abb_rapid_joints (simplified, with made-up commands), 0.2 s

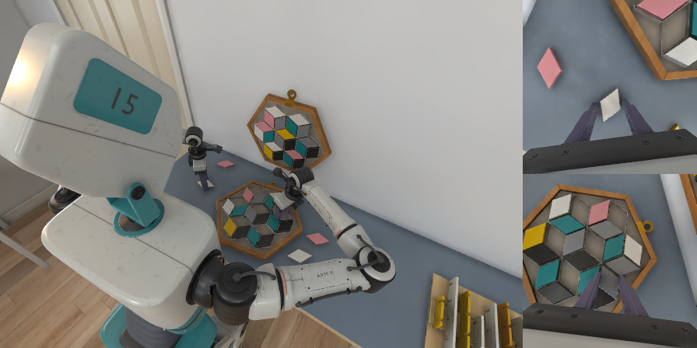R joints 78 55 -79 111 -94 79 -9, 455 -189 45, 11 22 -97, 90 -44 0, 43. L joints 91 42 -99 100 -91 82 6, 466 192 17, 0 0 -100, -79 -61 0, 58. Torso joints 315. Base. Camera -75 -358 834, 62 31 -72, 45 -89 0
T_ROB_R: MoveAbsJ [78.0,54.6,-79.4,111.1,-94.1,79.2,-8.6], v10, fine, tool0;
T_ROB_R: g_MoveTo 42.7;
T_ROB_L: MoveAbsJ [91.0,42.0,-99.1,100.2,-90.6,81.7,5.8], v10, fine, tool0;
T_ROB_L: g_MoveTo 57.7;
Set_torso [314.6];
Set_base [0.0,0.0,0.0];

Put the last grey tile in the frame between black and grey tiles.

T_ROB_R: g_MoveTo 57.7;
T_ROB_L: MoveAbsJ [91.0,41.8,-99.1,100.0,-90.5,81.7,5.7], v10, fine, tool0;
T_ROB_L: g_MoveTo 40.7;
Set_base [-0.1,0.0,0.0];
